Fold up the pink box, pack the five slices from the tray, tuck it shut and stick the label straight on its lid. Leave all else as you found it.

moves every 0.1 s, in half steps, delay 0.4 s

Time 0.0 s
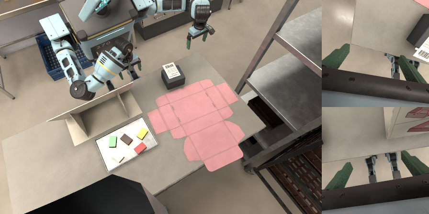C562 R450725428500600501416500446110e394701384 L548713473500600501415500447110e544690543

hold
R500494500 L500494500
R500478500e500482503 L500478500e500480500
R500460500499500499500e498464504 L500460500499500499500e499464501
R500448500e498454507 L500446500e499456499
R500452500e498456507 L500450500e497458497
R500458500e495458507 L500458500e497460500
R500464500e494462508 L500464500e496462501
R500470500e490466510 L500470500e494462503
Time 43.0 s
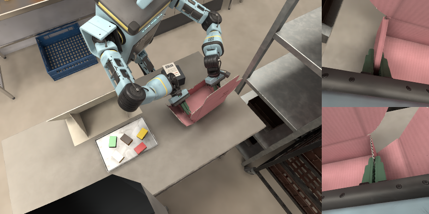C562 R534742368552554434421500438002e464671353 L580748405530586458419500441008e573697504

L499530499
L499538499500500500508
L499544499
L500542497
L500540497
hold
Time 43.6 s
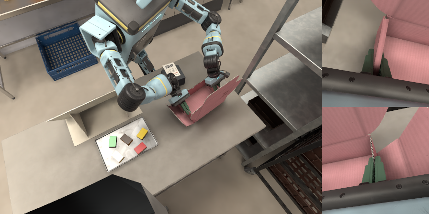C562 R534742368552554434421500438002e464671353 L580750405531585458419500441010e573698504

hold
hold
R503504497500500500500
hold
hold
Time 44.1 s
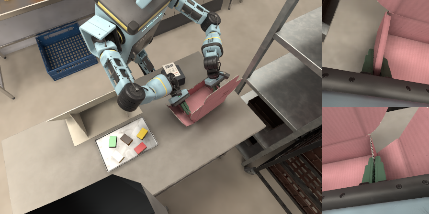C562 R534742368552554434421500438002e464671353 L580751405530586459419500441009e573698503

hold
R503502497
hold
R503504497500500500500
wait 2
R503504497500500500520 L499526496499500499490
R503500497503500503500 L499516496
R497482500514504512500 L499514496
R490456501523504519500
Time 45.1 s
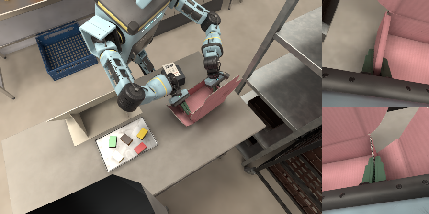C562 R534742368552554434421500438003e464671353 L580751405530586459419500441009e573698503

R489444502529502522500e467436485
R485440495532502522493
R470434479526502519500
R451432458518502513497
R433446445512500513500e402466482
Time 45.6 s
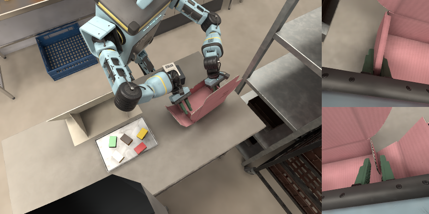C562 R532733368542572444420500440020e459662351 L580751405530586459419500441009e573698504

R420466437506500516500e397474486
R415492434501500518500e404492491
R416518436499502520500e418508494
R441560457e456526497
R471584478
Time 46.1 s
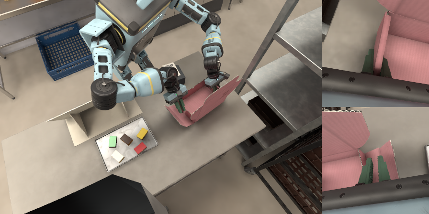C562 R515718356530583454420496441012e436651346 L580751405530586459419500441009e573698504

R492564491500500503500
hold
hold
hold
R530504521506500492500
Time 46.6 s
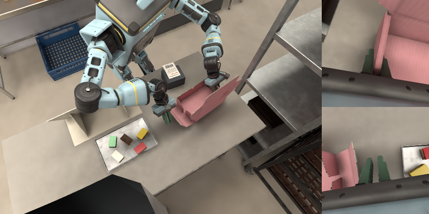C562 R504732348523585453420489441012e425657345 L580751405530586459419500441009e573699504

R559504541512500483510
R566496545515500478500
R556490540519500474522e511502500
R545490532522500471500
R536492524521500470516
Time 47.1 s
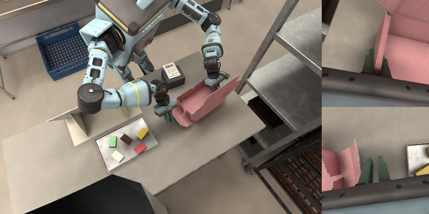C562 R512732354530586458420499441021e429658344 L580751405530586459419500441009e573699504

R530502521522500468500
R533508521522498468510
R540518526522498471500
R544526530519500474500
R544522530511500485500e530522500
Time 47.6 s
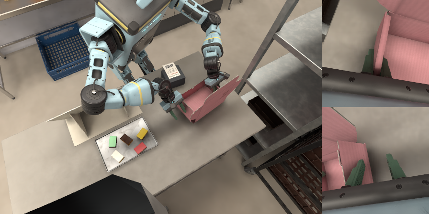C562 R522730361550582473423529444051e427661344 L580751405530586459419500441009e573698503

R539512527501500499496e547502500
R537504526493498510500
R534508525488498517496
R522518515484500523500
R507526505482500528500
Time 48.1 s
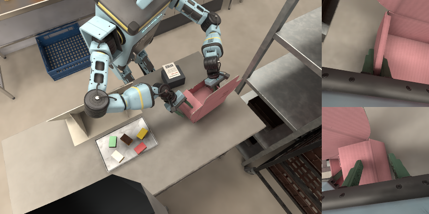C562 R532734368564575483429549448056e432667344 L580751405530586459419500441009e573698504

R501532499480500529497
R499534496480500529492e564490520
R497538497480500529500e563492521
R496542496480500529495
R493540493480500529500
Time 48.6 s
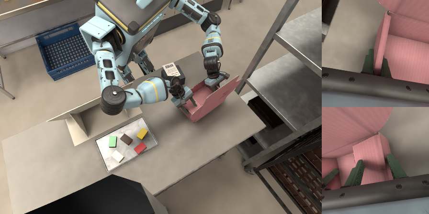C562 R536738372546583469421522442046e449665347 L580751405530586459419500441009e573698503

R493536493482500528500
R495524494489500518500
R497512497495500507500
hold
R500502497
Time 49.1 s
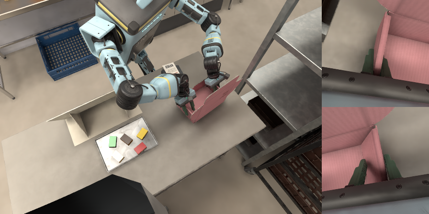C562 R536746371527585456420495441040e465665354 L580751405530586459419500441009e573698503

R499502496
R493502493501500499500
R489502488503500497479
R488502487504500496500
R490500490505500493468
R493504493504502496500
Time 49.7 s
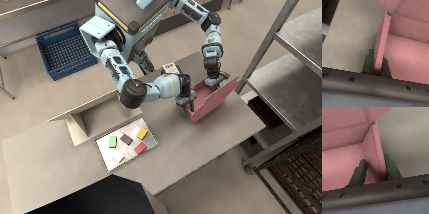C562 R535748370525585454420492441040e466665354 L580751405530586459419500441009e573698503

R500504500501500499500
hold
R503504500500500500500
Re504494502
hold
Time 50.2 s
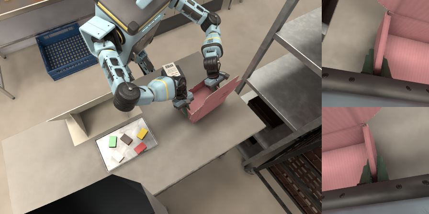C562 R533747369531585458420500441009e459666351 L579751404530586459419500441009e572698503

hold
R503512500501500499508
R503522500
R503530500
R503538500501500501508
